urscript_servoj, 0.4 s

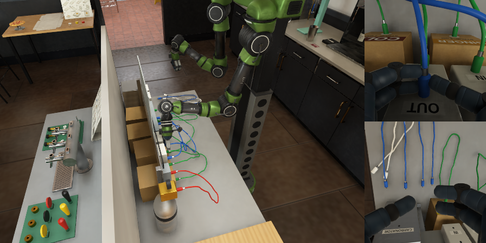R joints 38 -12 133 -18 -97 -144, 308 -417 339, 0 17 -98, -19 97 17, 22, tips 0 -20 129, 12 19 130, -12 19 131. L joints -6 8 95 -40 -98 -94, 527 244 247, 7 -1 -100, 7 100 0, 7, tips 0 12 127, 12 -11 129, -12 -14 130. Torso joints 816. Base. Camera 657 1143 1229, -18 -73 -66, -97 26 -2
servoj([0.6573, -0.2049, 2.3274, -0.3208, -1.6873, -2.5136]) # right
rq_move(210) # right
set_thumb([0.000, -0.020, 0.129]) # right
set_index([0.012, 0.019, 0.130]) # right
set_middle([-0.012, 0.019, 0.131]) # right
servoj([-0.1063, 0.1353, 1.6551, -0.7052, -1.7101, -1.6373]) # left
rq_move(240) # left
set_thumb([0.000, 0.012, 0.127]) # left
set_index([0.012, -0.011, 0.129]) # left
set_middle([-0.012, -0.014, 0.130]) # left
set_torso([0.816])
set_base([0.000, 0.000, 0.0000])

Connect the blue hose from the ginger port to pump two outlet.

servoj([0.4716, -0.2824, 2.0988, -0.4373, -1.4301, -2.2169]) # right
rq_move(209) # right
set_thumb([0.000, -0.021, 0.129]) # right
servoj([-0.1063, 0.1351, 1.6593, -0.7051, -1.7113, -1.6380]) # left
rq_move(214) # left
set_thumb([0.000, 0.020, 0.130]) # left
set_index([0.012, -0.019, 0.130]) # left
set_middle([-0.012, -0.019, 0.130]) # left
set_base([0.000, 0.000, -0.0005])
